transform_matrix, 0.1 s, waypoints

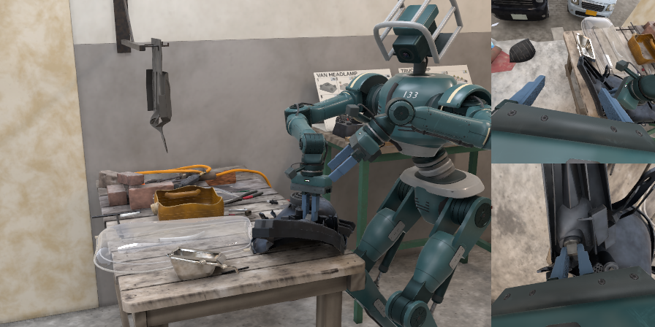R 505 83 142, 9 9 -99, 42 -91 -5, 17. L 560 260 331, 59 -40 -70, -58 -82 -2, 102. Base. Camera 1352 1289 694, -45 -85 -26, -88 47 -2
right matrix: 0.903 0.420 0.088 0.505 0.413 -0.906 0.092 0.083 0.118 -0.047 -0.992 0.142; gripper: 0.017
left matrix: 0.562 -0.578 0.592 0.560 -0.414 -0.816 -0.403 0.260 0.716 -0.018 -0.698 0.331; gripper: 0.102
base: 0.000 0.000 0.000

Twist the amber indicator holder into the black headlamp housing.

right matrix: 0.925 0.372 0.072 0.506 0.361 -0.923 0.131 0.083 0.115 -0.095 -0.989 0.141; gripper: 0.000
left matrix: 0.563 -0.577 0.591 0.561 -0.414 -0.816 -0.403 0.260 0.716 -0.018 -0.698 0.331
